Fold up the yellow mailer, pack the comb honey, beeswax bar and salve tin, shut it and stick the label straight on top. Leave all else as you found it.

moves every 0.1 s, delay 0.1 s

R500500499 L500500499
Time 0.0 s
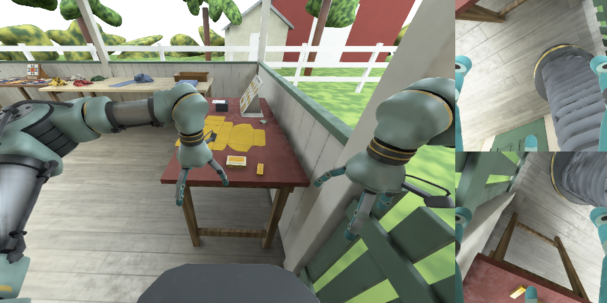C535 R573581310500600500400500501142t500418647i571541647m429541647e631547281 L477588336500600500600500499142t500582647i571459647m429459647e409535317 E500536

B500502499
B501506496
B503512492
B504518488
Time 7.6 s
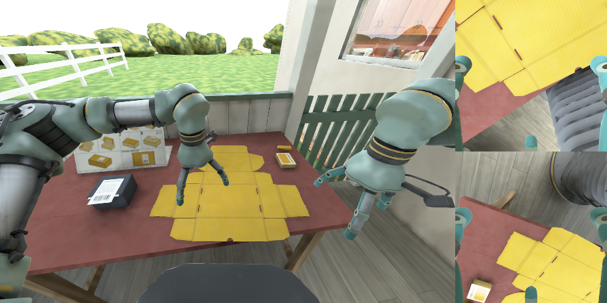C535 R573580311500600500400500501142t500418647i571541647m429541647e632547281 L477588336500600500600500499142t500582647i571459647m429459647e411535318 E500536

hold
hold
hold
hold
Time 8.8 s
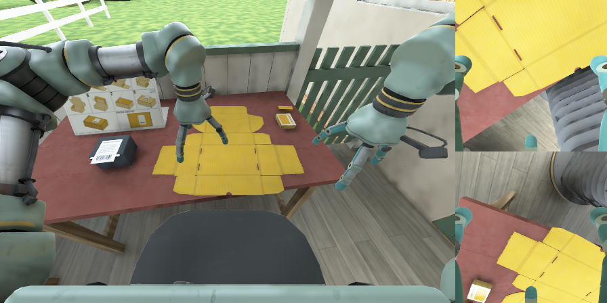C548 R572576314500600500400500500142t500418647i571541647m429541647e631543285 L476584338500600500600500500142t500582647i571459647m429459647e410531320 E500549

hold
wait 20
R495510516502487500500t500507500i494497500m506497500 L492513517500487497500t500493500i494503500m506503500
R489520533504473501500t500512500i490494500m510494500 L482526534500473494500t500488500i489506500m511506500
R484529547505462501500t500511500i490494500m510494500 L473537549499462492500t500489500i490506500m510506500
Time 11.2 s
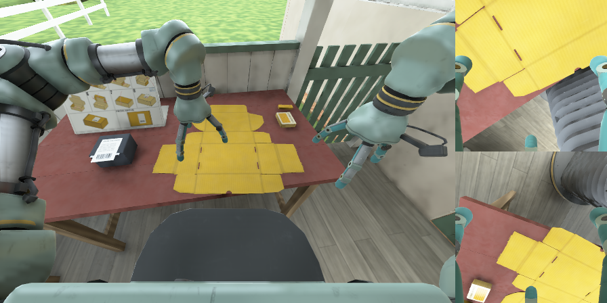C548 R572577315500600500400500498142t500420647i569540647m431540647e631543285 L476584339501600500600499502142t500580647i569460647m431460647e409531320 E500549

R482531552506459501500t500509499i491495499m509495499 L470541554499458492500t500491500i491506500m509506500
R482532552507458501500t500506500i491495500m509495500 L470541555499457492500t500494500i491506500m509506500
R482531552507458501500t500505500i490495500m510495500 L471541554500457492500t500495500i490505500m510506500
R482532553507457501500t500505500i490494500m510494500 L470541554500457491500t500495500i490505500m510505500
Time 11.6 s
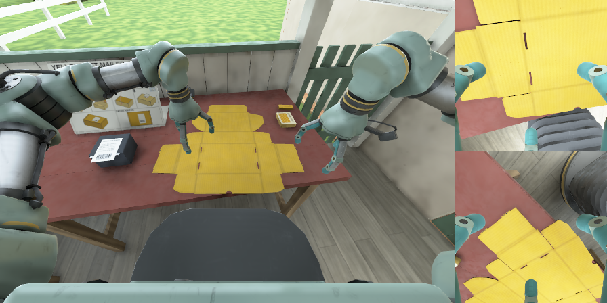C548 R567586330498600505410500456114t500434647i556532647m444532647e626546293 L468596356510600500589491545114t500566647i556468647m444468647e403543319 E500549

R482531553508457501500t500507500i490494500m510494500 L470541554500458491500t500493500i490505500m510505500
R483532553508457501500t500508500i490494500m510494500 L470541554500458491500t500492500i490506500m510505500
R483531553508457501500t500508500i490494498m510494498 L472539551500460492500t500492499i490506498m510506498
R483531553508457501500t500508500i490494494m510494494 L480528536501470494500t500492500i490506494m510506494
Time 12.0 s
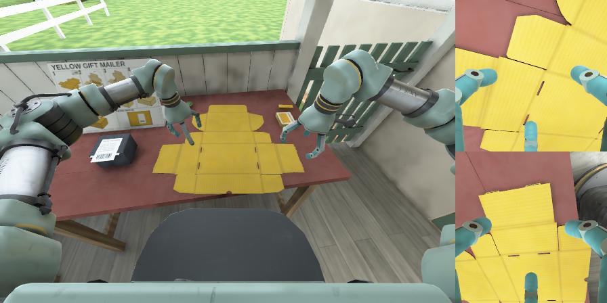C548 R560596348493599510441504419090t500442647i544525647m456525647e620551300 L458610374518598506557485581090t500558647i544474647m456474647e401556318 E500549

R482531554507457501500t500509500i490494490m510494490 L489516520501483497500t500491500i490506490m510506490
R482531553507458501500t500509500i489494488m511494488 Lt500491500i489506488m511506488
R482531553507458501500t500512494i490494492m510494492 Lt500488494i490506492m510506492
R483531553508457501500t500512490i491495496m509495496 Lt500488490i491505496m509505496
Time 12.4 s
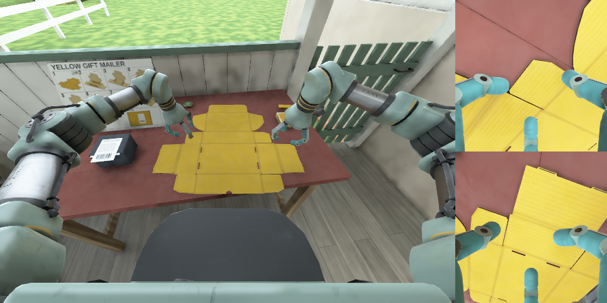C548 R554606365486598512485510402061t500453647i530517637m470517637e611555308 L453617383521597511533482593061t500547647i530483637m470483637e402561318 E500549

R484530551508459501500t500512488i498499499m502499499 Lt500488488i498501499m502501499
R488521537506470501500t500511491i497498499m503498499 Lt500489491i497502499m503502499
R493512520t500508495 Lt500492495
R498504507t500506499 Lt500494499
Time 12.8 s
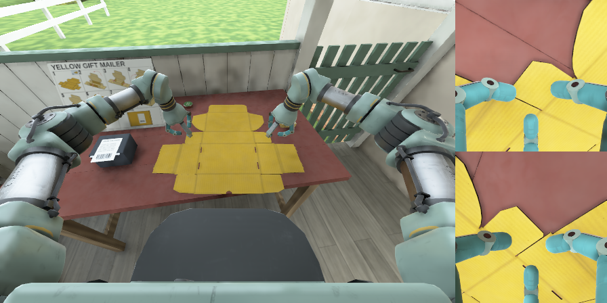C548 R548616381480597511528516406040t500469634i523513633m477513633e599559316 L453617384521597512533482593040t500531634i523486633m477486633e402562318 E500549

Rt500498503i498499499m502499499 Lt500500502i498501499m502501499
Rt500500501i491495495m509495495 Lt500501501i491505496m509505496
Rt500501499i499500500m501500500 Lt500500499i499500500m501500500
Rt500504498i502501502m498501502 Lt500496498
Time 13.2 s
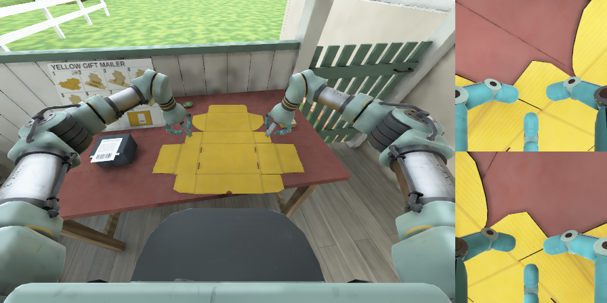C548 R548617384479597511534518408032t500472635i519511631m481511631e598559317 L453617384521597512533482593032t500528634i519489631m481489631e402561318 E500549

Lt500497499i504498502m496498502
R502499499i502501501m498501501 L502499498t500498500
hold
hold
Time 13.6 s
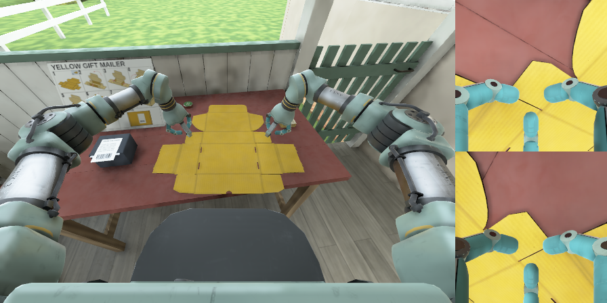C548 R548617384479597511533518407031t500475633i520512633m480512633e598559317 L453617384521597512533482593032t500524632i520488632m480488632e402561318 E500549

L501499499
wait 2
R500514501 L500513501500499500500
R500526503501501500500 L499525502501498500500
R498531503 L500531502
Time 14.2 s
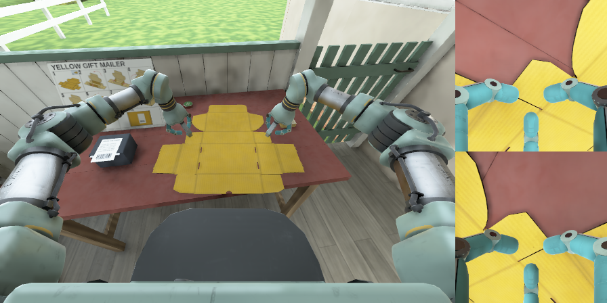C548 R548617384479597512533518407031t500476633i521512633m479512633e598560317 L453617384521597512533482593032t500524633i521488632m479488632e403562318 E500549

R497526502 L503526501
R493515500 L508515500
R490507499500501501500 L511506499500500499500
R490498499500500505500 L510497499500500495500
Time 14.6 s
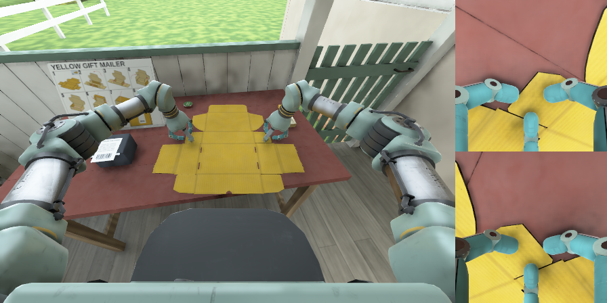C548 R547626385479597512533518407031t500476633i521512633m479512633e596565318 L453626384521597512532481593032t500524633i521488632m479488632e404567318 E500549

R494492499500499509500 L507491499500501491500
R496487499500498513500 L506486499500501488500
R496483499500498514500 L506482499501502487500i496501499
R494478499500498514500i494498498 L508479499501502487500i494502498
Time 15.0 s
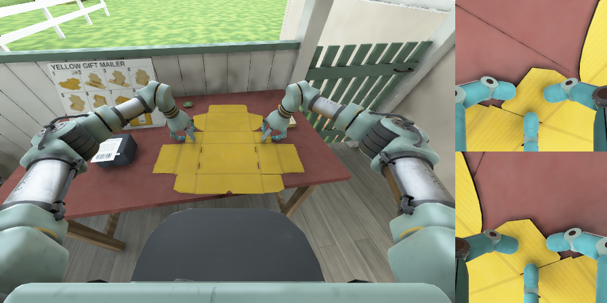C548 R544625385472595512532521407035t500476633i525514634m479512633e597566317 L456624384528595512531479593035t500524633i525486634m479488632e403568317 E500549

R491475498500498513500i492497497 L511476498500502487500i492503497
R485473498500498512500i490496496 L516473498500502488500i490504496
R479472498500499511500i489495496 L523471498500502489500i488505496
R471475498500499508500i488495496 L531473499i487505495
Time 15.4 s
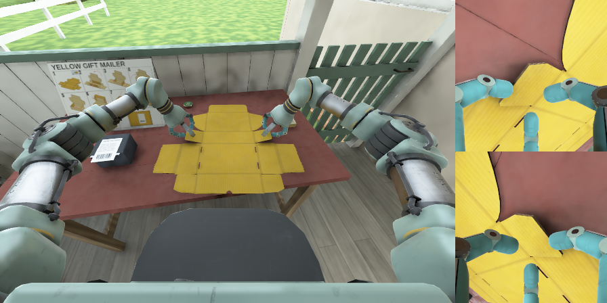C548 R543617385460591512530525408036t500476633i527515634m479512633e600565316 L457617384540591512529475592037t500524633i528485634m479488632e400567316 E500549

R465480498i488496497 L538479499500501495500i488505497
R461490499500499503500i493498500 L541490499i492502500
R460498499500500501500i498501503 L542498499i498499503e522506510
R459506499500500496500i502502505 L542506499500499504500i502498505
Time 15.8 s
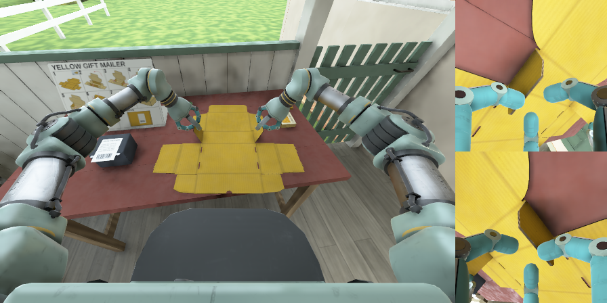C548 R533609385454588511529527408026t500476633i513508627m479512633e596563318 L467609384546588512528473592026t500524633i513492627m479488632e404565318 E500549

R459513498500501491500i506504507 L543513499500499509500i506496506
R459518499500501491500i506503504 L542518500500499510500i506497504
R462523499i505503503 L540522499i506497503
R467530499500501497500i505502502 L535529499i505498502
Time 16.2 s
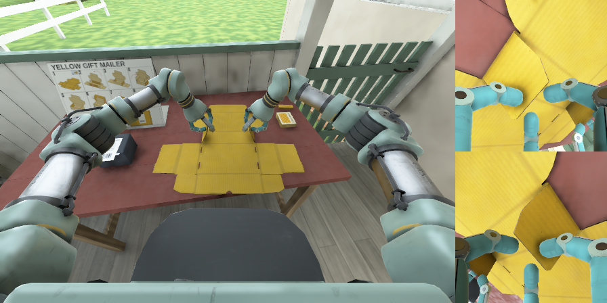C548 R520612384460591511530525408029t500476633i517511633m479512633e587563322 L480612384540591512529475592029t500524633i516489632m479488632e414566323 E500549

R473533499 L529533499i504498501
R482528499i503501500 L520528499i503498501
R491514498 L510515499
R505488497501500500500 L497487497501499501500i501500500
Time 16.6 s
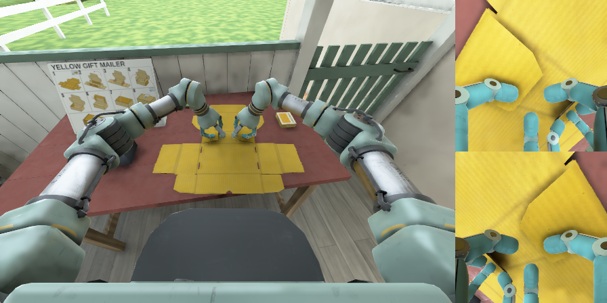C548 R510622384462592511530524408032t500476633i521513634m479512633e578568324 L490622384538592512530476592033t500524633i521487634m479488632e423571324 E500549

R515465494501500499500 L486465494500500502500
R527452487500500497500 L475452487500500503500
R533453476499499496500 L469453476499501504500
R537468461498497494500i499499499 L465469460498503505500i499500499
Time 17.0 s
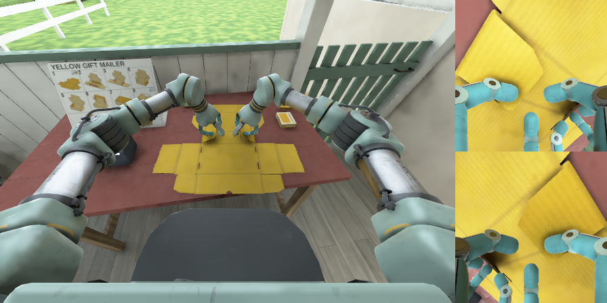C548 R513615383464592512531524408033t500476633i522513633m479512633e582563324 L487614383536592512530476592033t500524633i522487633m479488632e419566324 E500549

R538484449498495494500 L464484448498505506500
R539498441497494494500 L463498440497506506500
R539507437497493494500e546503474 L464506437497507506500
R538514437497493495500e545507471 L465514437497507506500
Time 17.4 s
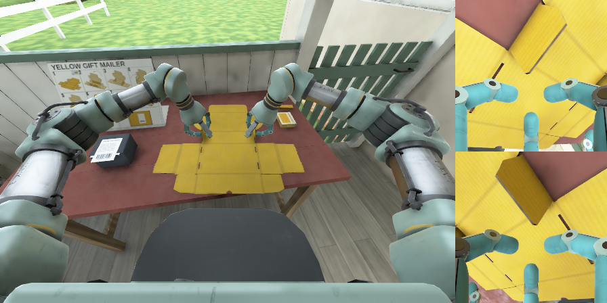C548 R525607369469595509536521409032t500476633i521512633m479512633e597557318 L475607369531595510535479591032t500524633i521487633m479488632e404560319 E500549

R536520437497494495500 L466520437496506506500
R535525438497494496500 L468525438496506505500
R534529439497494496500 L469528438497506504500
R534531439497494496500 L469530438497506504500
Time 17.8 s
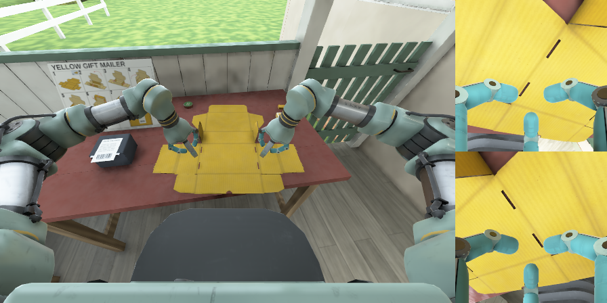C548 R537612349474597505543516411032t500476633i521512633m479512633e611560308 L463612349525597505542484589032t500524633i521487633m479488632e390562310 E500549

R532529442497495496500 L471529441497505504500
R523521458 L479521458
R513511476498498498500 L489512476
R505505491 L497504491499501501500
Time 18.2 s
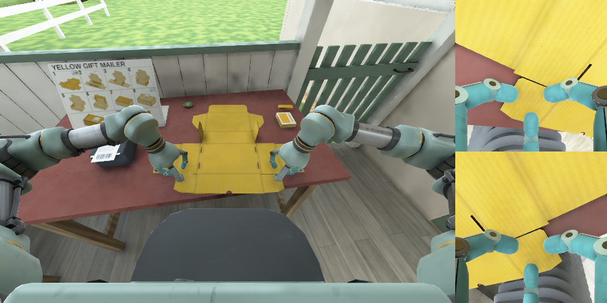C548 R547622331478598501549512413032t500476633i521512633m479512633e622563298 L454622330522598501548488587032t500524633i521487633m479488632e379566299 E500549

L500501498
hold
hold
hold
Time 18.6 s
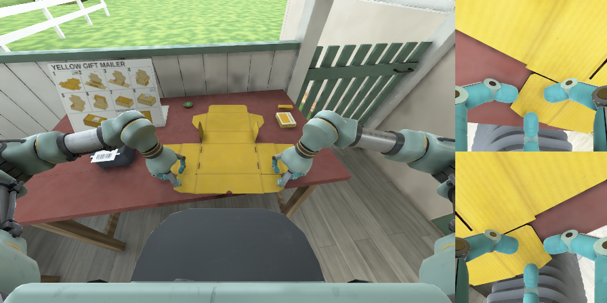C548 R548623328479598500549510414032t500476633i521512633m479512633e623563296 L453623328521598500549490587032t500524633i521487633m479488632e378566298 E500549

R500508500 L502509499
R498515500 L504516499
R494516499 L508516499
R490509499500500501500 L511509500
R491499500501500505500 L510499500500500496500
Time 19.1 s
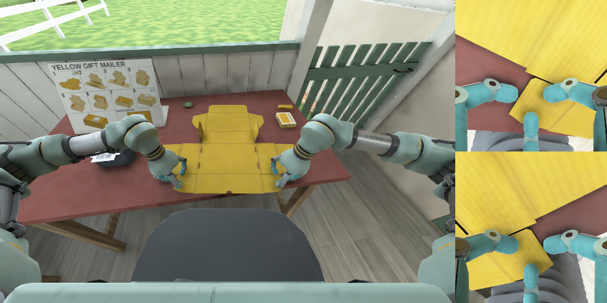C548 R547626329479598499549510414032t500476633i521512633m479512633e622565297 L454626328521598500549490587032t500524633i521487633m479488632e379568298 E500549

R494492500501500509500 L507492500500500491500
R497486499500500513500 L505486499501500487500
R497483499500500514500i497499499 L505482499501500486500i498502500
R495479499500500514500i496498499 L507479499501500487500i496503499
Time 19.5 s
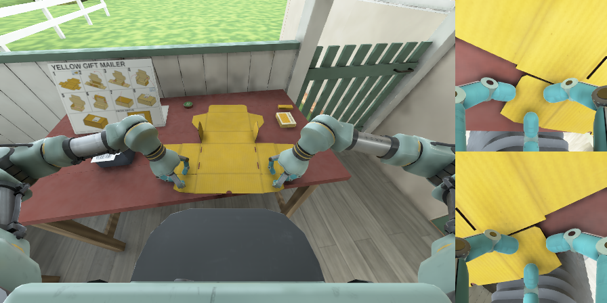C548 R545625329472596500548514414034t500476633i524514634m479512633e623567295 L456625328528596500548486587035t500524633i524486634m479488632e378570297 E500549

R492477499500500513500i494497498 L510476499500500487500i494504498
R487474499500499512500i492496497 L515474499500500489500i492505497
R481473499500499510500i490495496 L521473499500500490500i489507496
R473474499500499508500i488493496 L529475500500501493500i487508495
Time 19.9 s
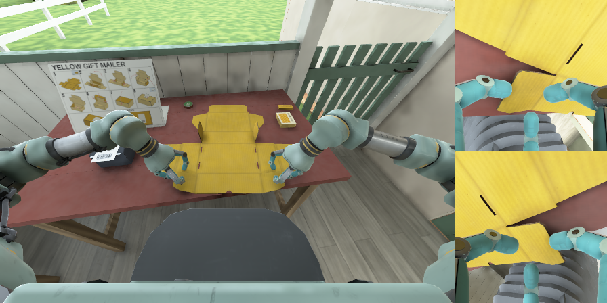C548 R543617329459591500546521413037t500476633i528516635m479512633e627566291 L458617328541591501545480587038t500524633i529484635m479488632e374569293 E500549

R466480499i488493497 L536479500500501495500i486508495
R462490499 L541489500i490506499
R461498499499500501500i498499502 L543498500
R459507499500500496500i502501504 L543507499500500504500i502500504
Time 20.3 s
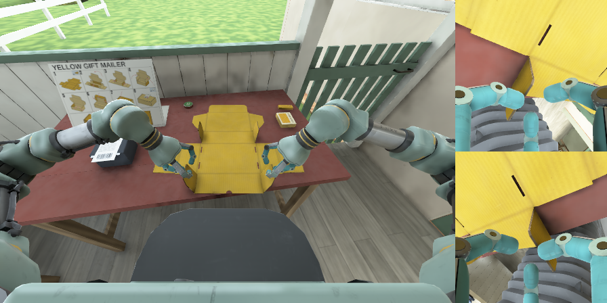C548 R533609329454589500545524414026t500476633i513508627m479512633e623565297 L467609329546589501544477587026t500524633i513492627m479488632e379568299 E500549

R459514499500500491500i506503506 L543514499500500509500i506498506
R459520499500500491500i506504505 L542519500500500509500i506497505
R462523499500501493500i506504504 L540523500500500507500i506497504
R467530499 L535530500i505497503
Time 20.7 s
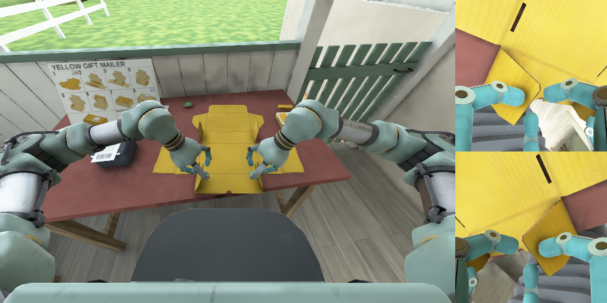C548 R520612328460592499547520414028t500476633i517510632m479512633e611567308 L481613328540592500546480587028t500524633i516491632m479488632e391570310 E500549

R472533499i504502502 L529533499i504497501
R482528499i503502501 L519528499i503498500
R492516498i502501500 L510514499i502498500
R504490494i501501499 L497488500
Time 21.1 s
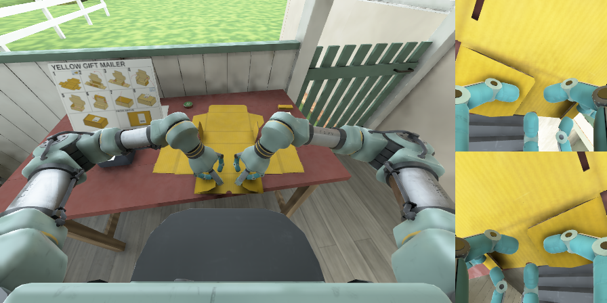C548 R510622328463593499547518413032t500476633i522513634m479512633e601572313 L490622328537593500546482587032t500524633i521488634m479488632e401575315 E500549

R513469493500499499500 L486465503500500501500
R522456504500500498500 L473452511500500503500
R526455520500500496500 L464452517500500505500
R525471536500500494500i499499500 L455467526500499506500i499501499
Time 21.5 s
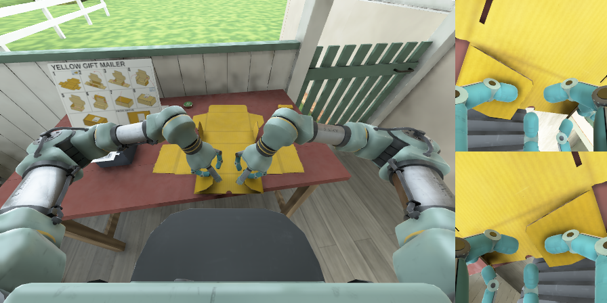C548 R513616327464593500547518414033t500476633i522513633m479512633e603568313 L487615330536593500546482587033t500524633i522487634m479488632e399570315 E500549

R519489546500500493500 L448482533500499506500
R503509545500500496500i499499499 L442498535500496506500
R487523539500500499500 L439508533499493506500
R475532530500500503500 L437518528499489505500
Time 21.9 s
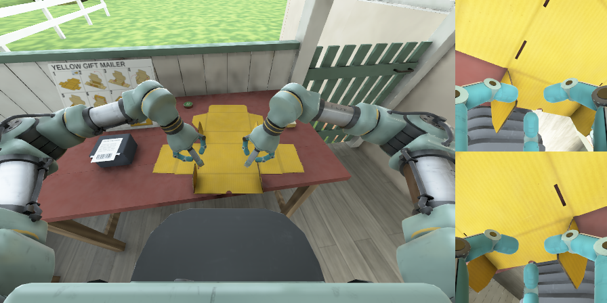C548 R519610340470595500548515414032t500476633i521512633m479512633e602560315 L471607339530595501546485587032t500524633i521488633m479488632e390560311 E500549

R471534524501500504500 L437524523499487504500
R477532517501500504500 L436529520500485504500
R486529510 L436530518500484503500
R494527504 L435530518500483503500
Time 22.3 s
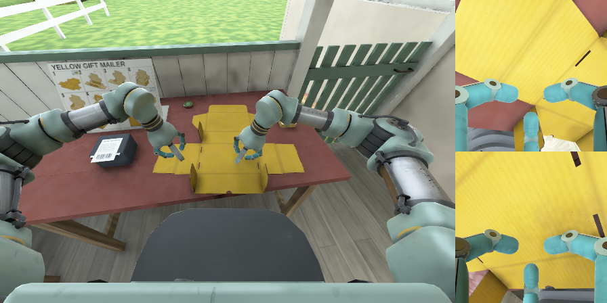C548 R511620349467594499548516414032t500476633i521512632m479512633e594567319 L450614348525597503535488593032t500524633i521488633m479488632e381561303 E500549

R498524501 L439529517500484503500
R500517499 L456521512500488503500
L476512506
Ri502500503
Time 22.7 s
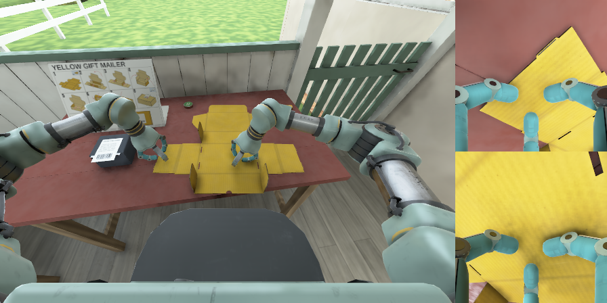C548 R509626351467594500547517414030t500476633i519512630m479512633e592570319 L431623354522597507518489598032t500524633i521488633m479488632e375564296 E500549

Ri503501505
Ri504501505
Ri505501506
hold
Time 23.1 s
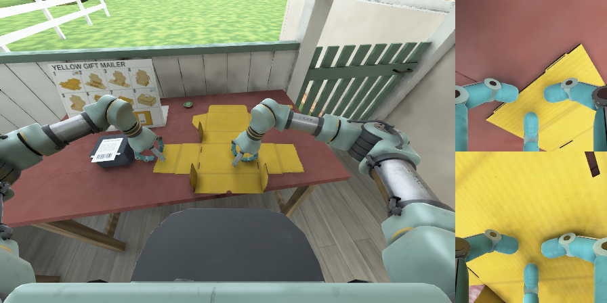C548 R510626352468595501548516414030t500476633i518511630m479512633e591570320 L428624355521598507516489598032t500524633i521488633m479488632e374564295 E500549

Ri506501506
L501501502
Ri506501505
Ri506501505
Ri507501505
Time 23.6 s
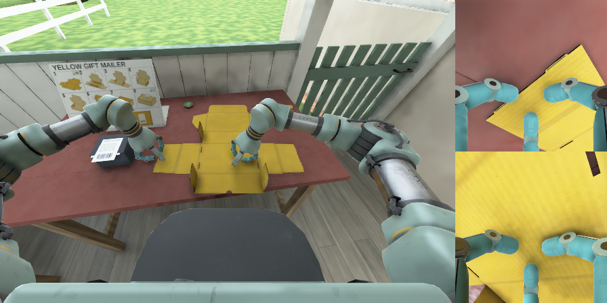C548 R510626352469595501548516414030t500476633i519512632m479512633e591570320 L428624355520598507516489598032t500524633i521488633m479488632e375564295 E500549

L500501501
hold
Ri508501505
L501503501
L503508501
Ri508501505 L506511501
R499513499i509501505 L511509501
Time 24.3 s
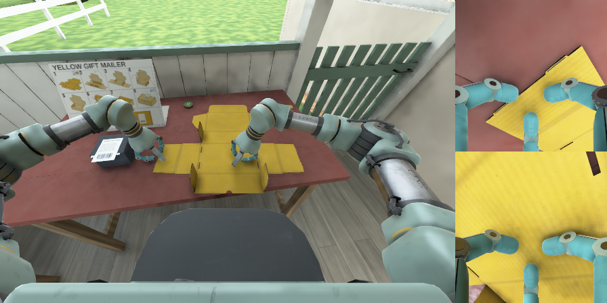C548 R510626352469595501548516414030t500476633i519512632m479512633e591570320 L428625355520598507516489598032t500524633i521488633m479488632e375565295 E500549

L511502501500501498500
L508495501500501493500
L505490501500501489500
L503486501500501487500
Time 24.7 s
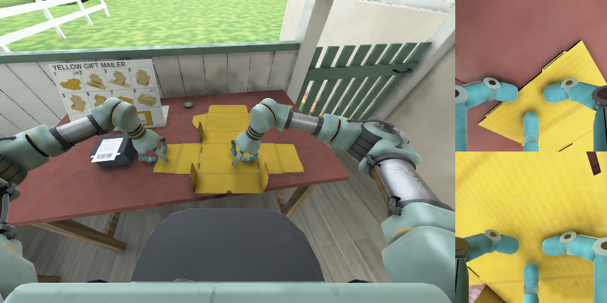C548 R510626352469595501547516414031t500476633i519512632m479512633e591570320 L431626355522597507517489598033t500524633i523488633m479488632e376566296 E500549

Ri509501505 L504483501500501487500i496501499
Ri510500505 L505480501500501486500i494501498
L509477501500501485500i493501498
Ri510500506 L513474501500501484500i491501497
